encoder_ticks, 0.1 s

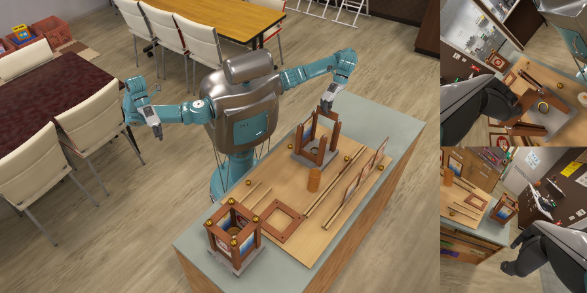R joints 103 113 -23 113 117 -111 14, 240 -469 1155, 0 0 -100, 100 0 0, 20, tips 15 22 124, 15 71 126, 7 43 74. L joints 149 80 -98 121 127 -79 -25, 394 273 1067, 10 3 -99, -32 95 0, 0, tips 15 -40 125, 21 -55 125, 4 -54 125. Torso joints 181. Base. Camera 1279 -565 2101, -65 22 -73, 42 90 -10
3221,3333,1789,3338,3382,782,2209,20,15,22,124,15,71,126,7,43,74,3740,2958,930,3429,3491,1144,1766,0,15,-40,125,21,-55,125,4,-54,125,181,0,0,2048

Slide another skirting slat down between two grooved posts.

3221,3333,1789,3338,3382,782,2209,21,16,22,124,16,71,126,6,43,73,3735,2962,928,3435,3486,1149,1764,0,15,-54,120,21,-46,121,4,-48,122,181,0,0,2048
